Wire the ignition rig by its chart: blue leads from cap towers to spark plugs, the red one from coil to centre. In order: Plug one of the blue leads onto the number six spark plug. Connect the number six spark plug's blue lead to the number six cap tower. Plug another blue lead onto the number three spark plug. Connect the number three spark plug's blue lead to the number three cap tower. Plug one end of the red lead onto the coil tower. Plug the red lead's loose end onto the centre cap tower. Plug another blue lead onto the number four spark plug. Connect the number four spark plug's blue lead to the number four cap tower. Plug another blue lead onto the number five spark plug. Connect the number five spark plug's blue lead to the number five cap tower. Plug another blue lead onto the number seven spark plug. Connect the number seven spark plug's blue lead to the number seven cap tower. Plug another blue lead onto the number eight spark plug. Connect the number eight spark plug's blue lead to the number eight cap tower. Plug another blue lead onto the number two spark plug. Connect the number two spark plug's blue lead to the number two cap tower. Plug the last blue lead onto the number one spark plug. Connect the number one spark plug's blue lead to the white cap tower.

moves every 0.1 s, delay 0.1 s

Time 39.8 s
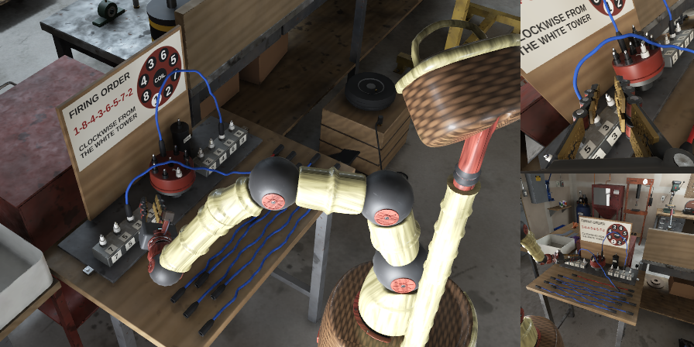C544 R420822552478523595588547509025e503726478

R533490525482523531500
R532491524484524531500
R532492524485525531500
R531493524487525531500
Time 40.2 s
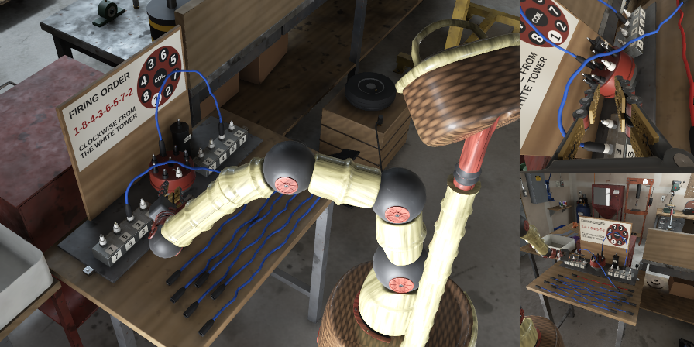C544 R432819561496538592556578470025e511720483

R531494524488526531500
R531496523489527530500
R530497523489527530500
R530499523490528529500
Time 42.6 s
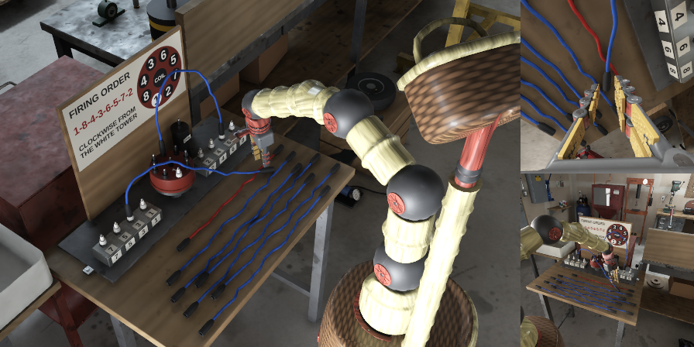C544 R496837611506597524461480590025e542717518

hold
hold
hold
hold
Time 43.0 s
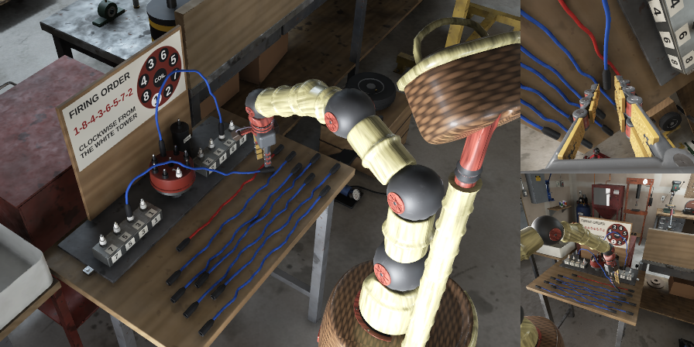C544 R496838611506597524465479591025e542717518

hold
R501498497
hold
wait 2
R499506501
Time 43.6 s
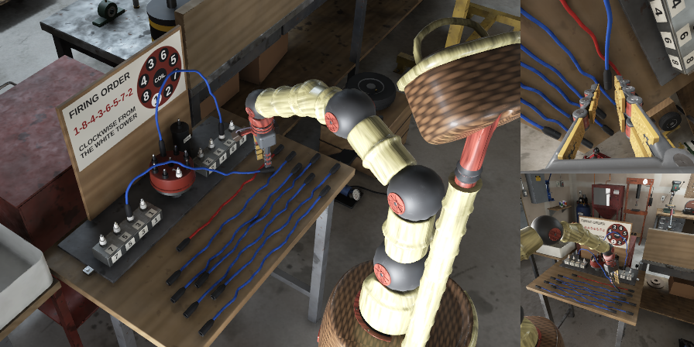C544 R496838611506597524464479591025e543717518

R498516504
R498526506
R498528507500500501500
R500524505
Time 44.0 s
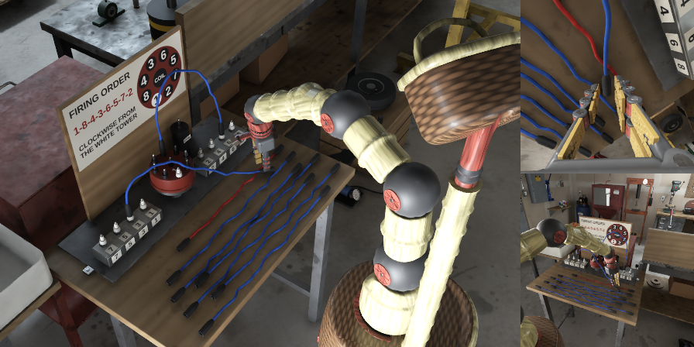C544 R495847613506597523465480591025e540722523

R501518504
R501508502
R501502499500500500500
hold
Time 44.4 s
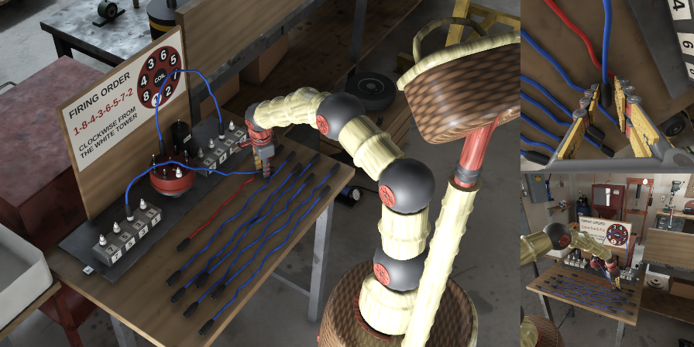C544 R496853614505597523465480591025e539725525

hold
hold
R501498499500500500475
hold
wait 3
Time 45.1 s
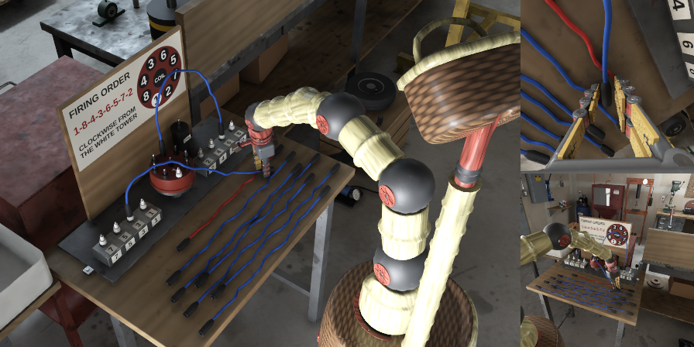C544 R496853614505597523465480591022e539725525

hold
hold
hold
hold
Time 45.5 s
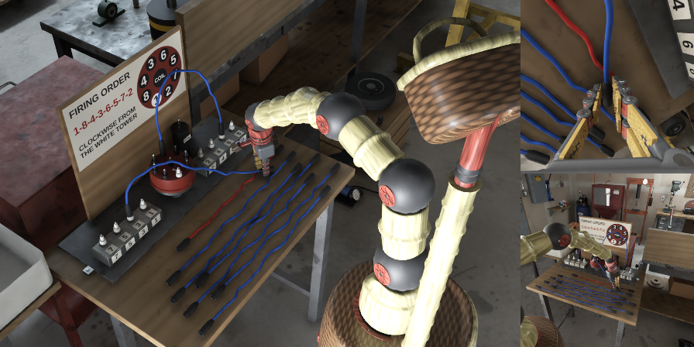C544 R496853614505597523465480591017e539725525

hold
hold
hold
R500493499
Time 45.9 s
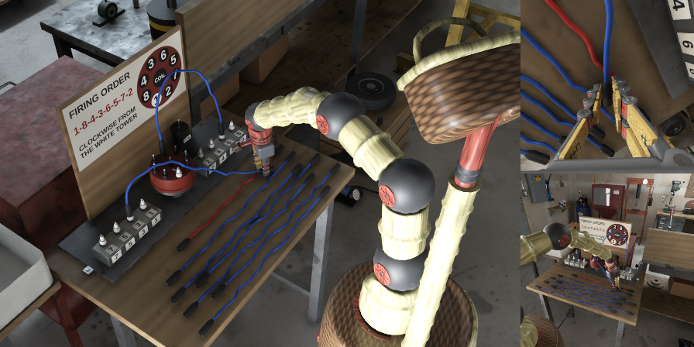C544 R496853614505597523465480591016e539725525

R500484499500500501500
R494471497499501505500
R484460493496503512500
R473455489494505520500
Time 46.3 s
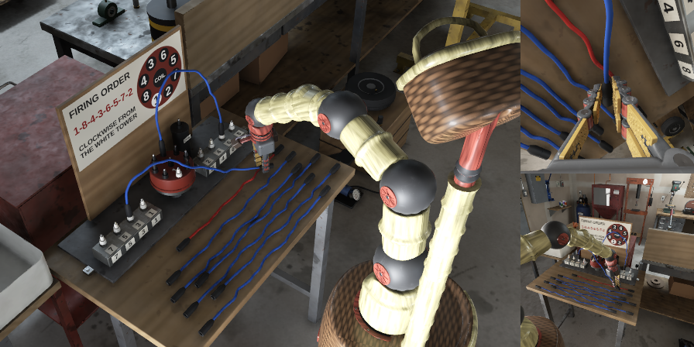C544 R494845614501597522466479592016e541720522

R465457487493506526500
R459458487493506529500
R457458486493506531500
R455458486494507531500
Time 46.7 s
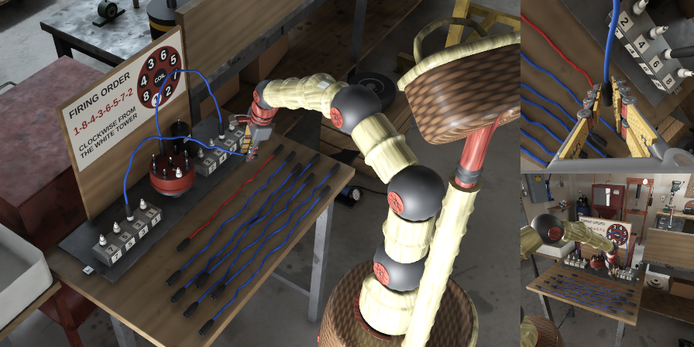C544 R479828609469594515482478596016e548713517

R454459485495507531500
R453462484495508531500
R451465484496509531500
R448469484496511530500
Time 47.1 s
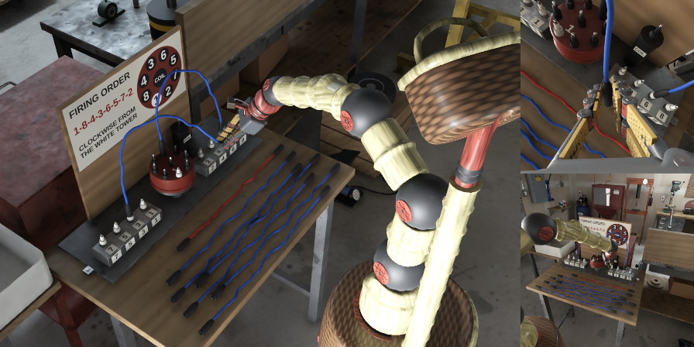C544 R460813604435575515501482598016e551714511

R446473483496512528500
R445479482497514526500
R444484482497515523500
R445490483497516519500
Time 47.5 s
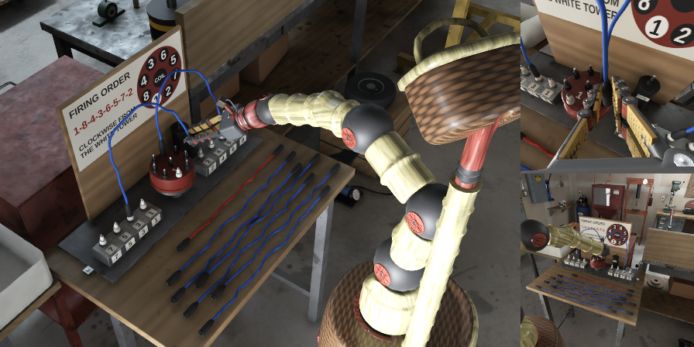C544 R438803598416548526524490597016e549722503

R446496487498515515500
R454504491498512511500
R469512497
R484513500
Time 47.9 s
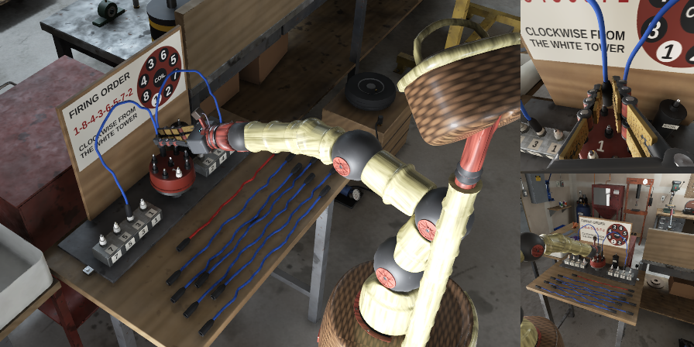C544 R418803594415534540542500591016e544735500

R495508501500501501500
hold
hold
hold
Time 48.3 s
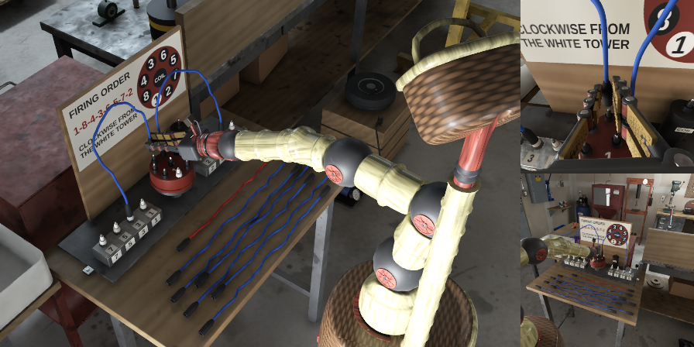C544 R415807595415533541544500590016e542737501

hold
hold
R501504501500499500500
R501511501500498500500
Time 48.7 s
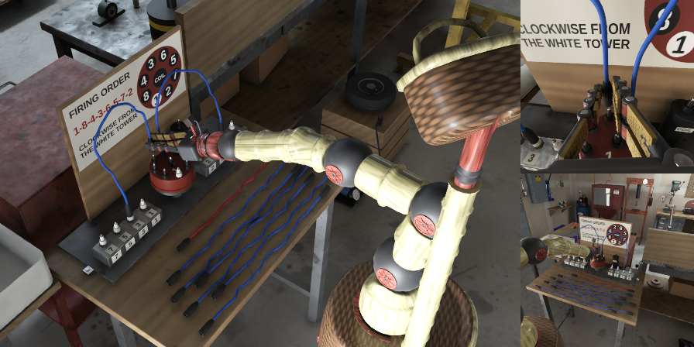C544 R415807595415533541543500590016e542737501

R501516501
R501516500
R501514499
R502514498
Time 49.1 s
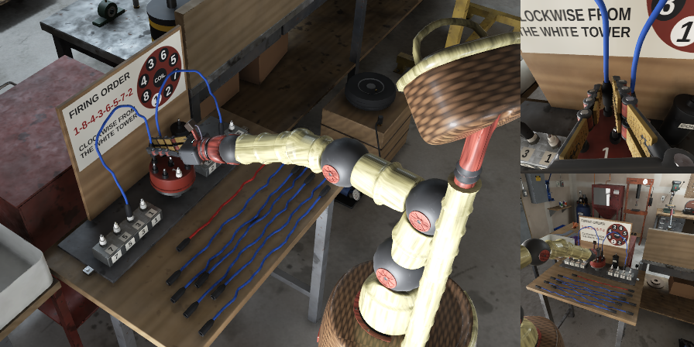C544 R415813595414533539542500591016e540739503

R502520498499500498500
R503526498498500496500
R504528497498501494500
R505533497497501493500
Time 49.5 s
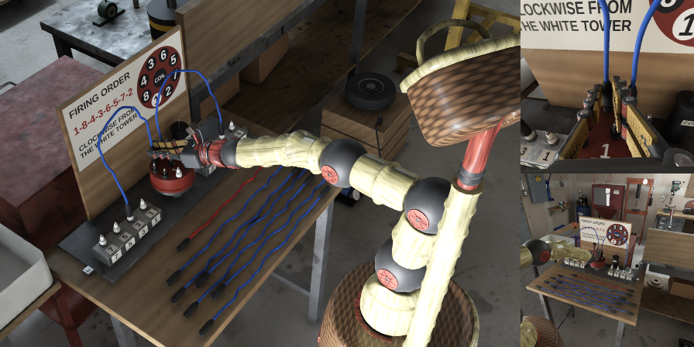C544 R416815595414532539541500591016e539741504

R505534497
R505532497
R504525498497500495500
R503513498498500497500
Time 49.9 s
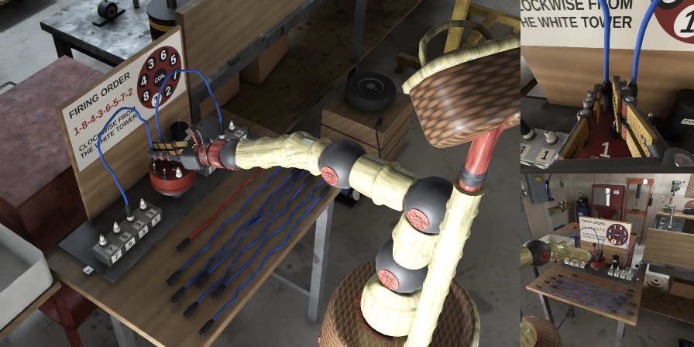C544 R416816595414532540542500591016e539741505

R502504499499500498500
R501497500499500499500
R501496500
R501495500500500500500
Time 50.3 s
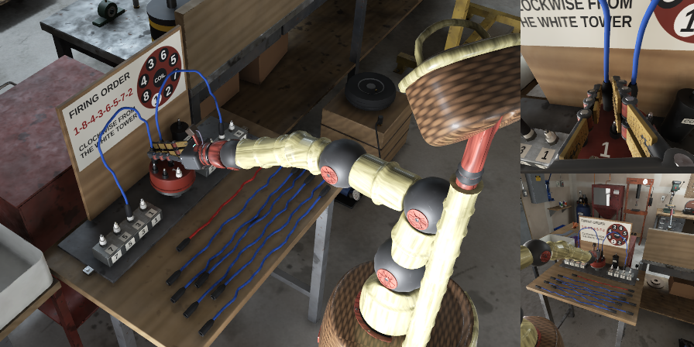C544 R416816595414533539542500591016e540740504

hold
hold
R501496500501500500510
R501496500501500500509
hold
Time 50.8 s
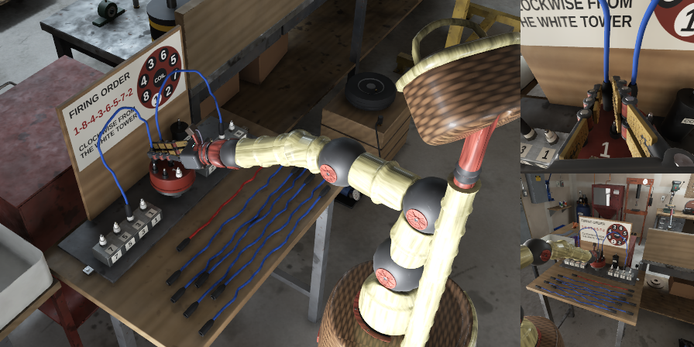C544 R416816595414533539542500591016e540740504

hold
hold
hold
R502498498
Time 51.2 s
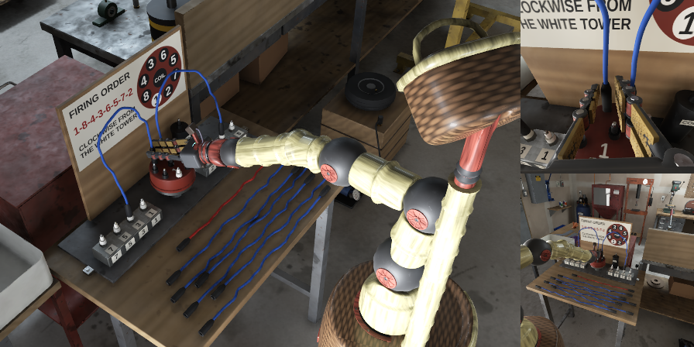C544 R416815595414533539542500591025e540739504

R509495494
R519491490
R534486483
R546483481500499500500
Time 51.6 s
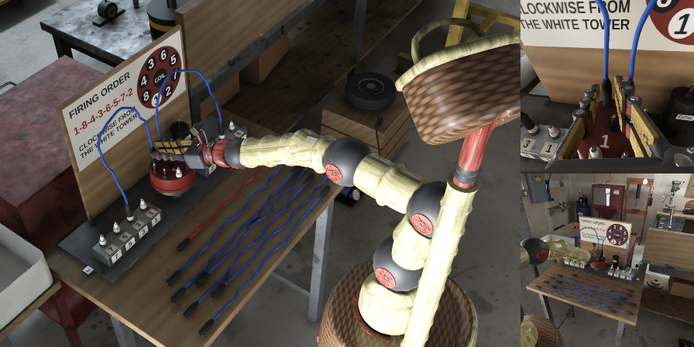C544 R422813592414533540542500591025e545735500

R556489490502495497500
R558499505505489494500
R555511522507483491500
R550519533508480488500
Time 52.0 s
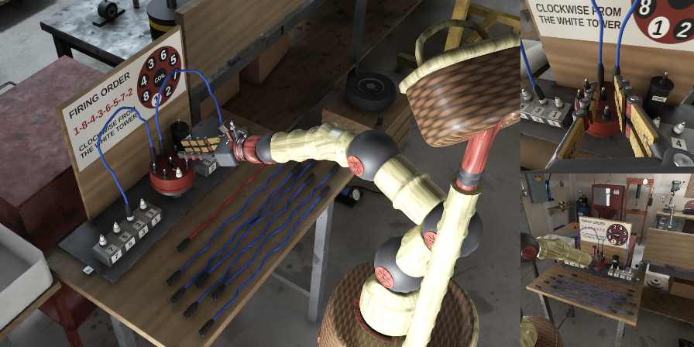C544 R447812594412537528526489596025e554726500

R548523537509478486500
R548522536510477484500
R548520534511476481500
R547518533511477479500
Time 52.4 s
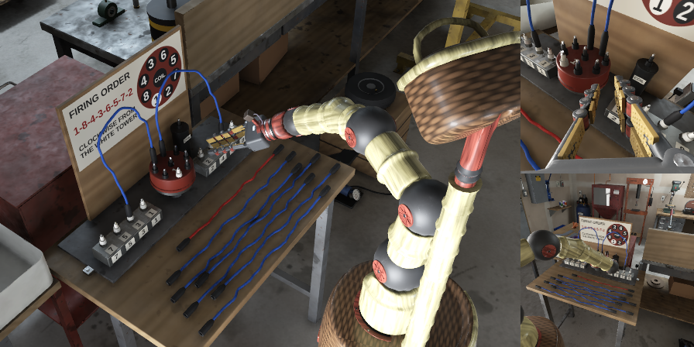C544 R463820607415552509495476597025e555726519

R545518532511477476500
R544518532512478474500
R543517532512479471500
R542517531512481469500
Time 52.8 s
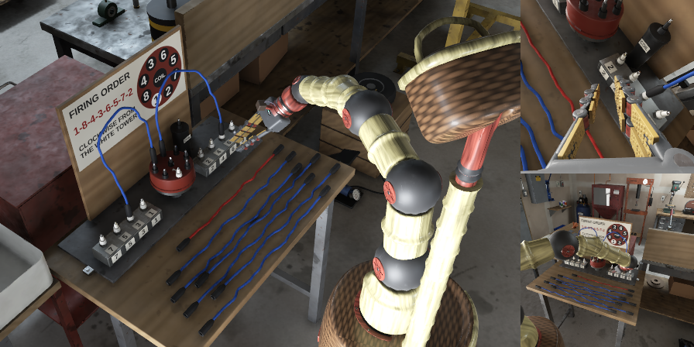C544 R483829622441581494452471583025e554728533

R541515531512482468500
R540515530512484467500
R539514529512486467500
R535512527511488469500
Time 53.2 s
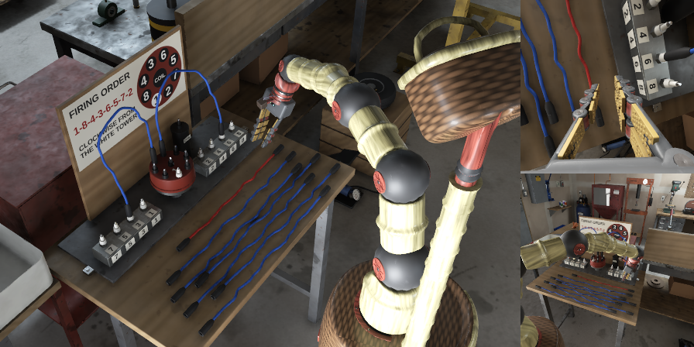C544 R500836634482598499426487566025e548730541

R527508521509491475500
R519504514506494482500
R510501506504497490500
R503499502
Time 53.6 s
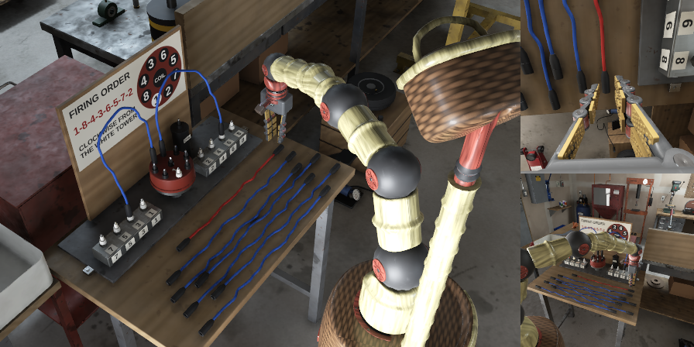C544 R506838639503600505420499559025e543733544

hold
hold
R500498499
R501503498
R501511497500499500500
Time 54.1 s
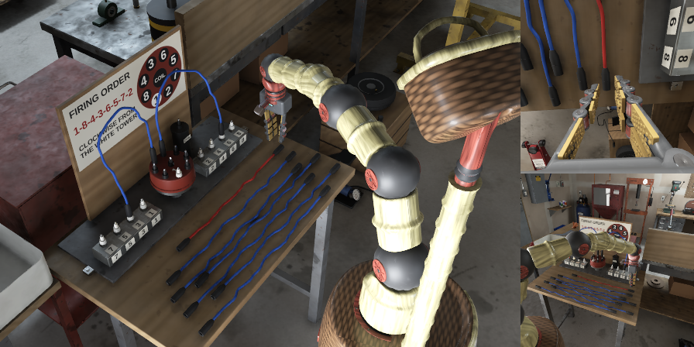C544 R506839639504600506420500559025e542733544

R501520497
R501526498500499500500
R502526498500499500500
R502522499
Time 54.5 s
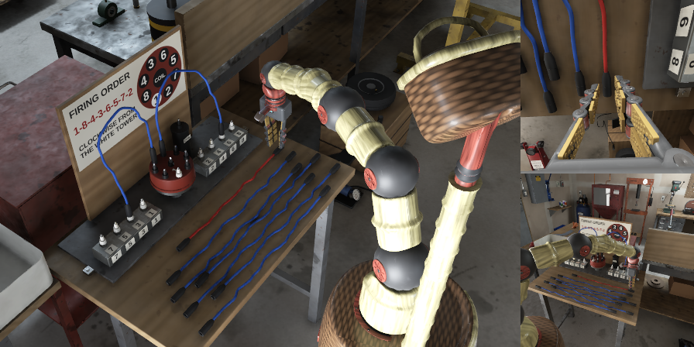C544 R506849639504600505419500558025e542737546

R502514499
R501505499
hold
hold
